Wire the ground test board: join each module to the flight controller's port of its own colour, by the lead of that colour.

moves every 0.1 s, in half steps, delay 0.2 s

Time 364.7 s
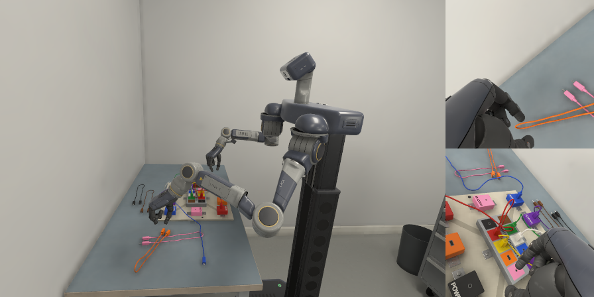C516 R494633593509599489424500435013t515527624i515567625m506544574r490540566l479539560e584588626 L448633447500600500600500507011t515471624i515434626m506456574r490460566l478461560e540604411

R503498396498514498500t501511497i502490497m500500498r500501498l500501498e477508501 L586492445506522499500
R501502385498514498500t500496501i499503501m500500501r500500501l500500501 L595498441506526499500
R499506383498514500500 L597500442506526499500e602520486
R499508385496516499500 L597502442507526497500e596514493
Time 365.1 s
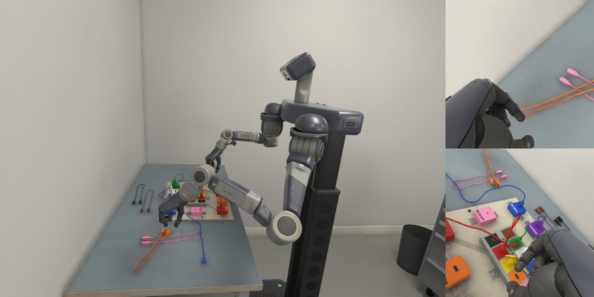C516 R494632576509599487419500441004t515534623i516561624m506544573r490540565l479539559e581590625 L462631439500600503600500496011t515471624i515434626m506456574r490460566l478461560e555609406

R501508385496516499500 L597504440507526497500e590510501
R501510385496516499500 L597504442507526497500
R501512385496516499500t500499500 L599504440505526497500
R499512385496516499500 L597504442505526495500
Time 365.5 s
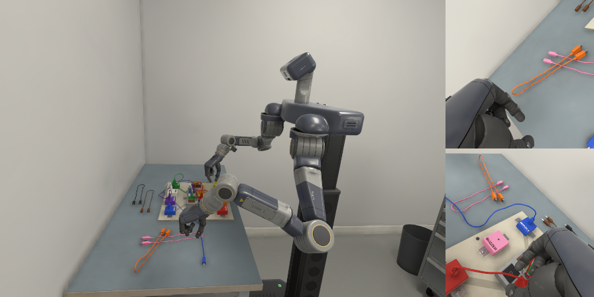C516 R493634553509598485414500449010t515529624i515565625m507544574r490540566l478539560e568597623 L480631428501600507598501479011t515471624i515434626m506456574r490460566l478461560e577613405

R498512387496516499500 L592506445507526495500
R498514389498516500500 L578506452505522497500
R500516387498516500500 L562504462503516497500
R500518387496516499500 L535502479503510497500
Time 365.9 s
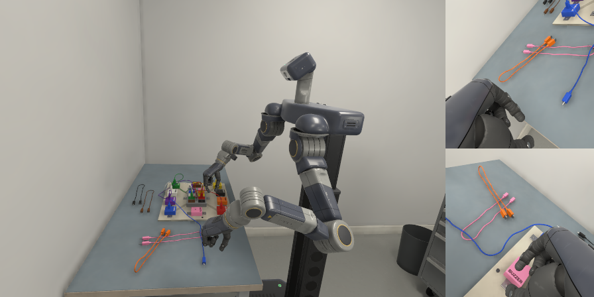C516 R493637527509598481409500459010t515528624i515565625m507544574r490540566l478539560e552612608 L501632415504599510592500460011t515471624i515434626m506456574r490460566l478461560e592614409

R500518387496516501500e448526402
R500520387498514502500e442510409
R500522387496514501500e440500411
R500524387496514501500e442490411 Le503494495
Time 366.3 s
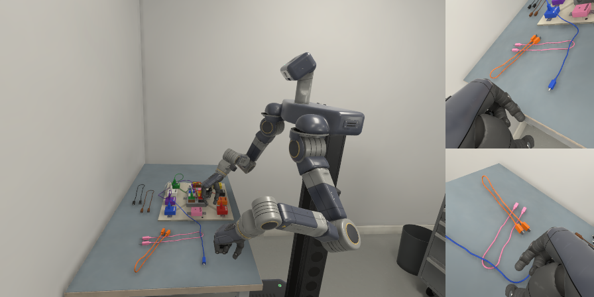C516 R493641498507597478404501472011t515528624i515565625m507544574r490540566l478539560e539621586 L512633408506599512587500451011t515471624i515434626m506456574r490460566l478461560e596613409

R500526389496514501500e447482408
R500530391496514501500e455478408
R498536399496514501500e467478411
R497540421496510501500e483484431
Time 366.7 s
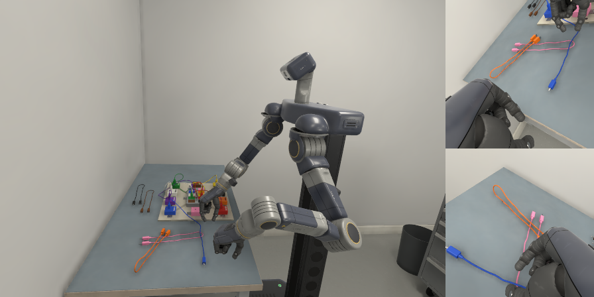C516 R493647473505597476402501483011t515528624i515565625m507544574r490540566l478539560e527619566 L512633408507599512587500451011t515471624i515434626m506456574r490460566l478461560e597612409

R497538448496506501500e494490454
R497522477
R499504496
hold
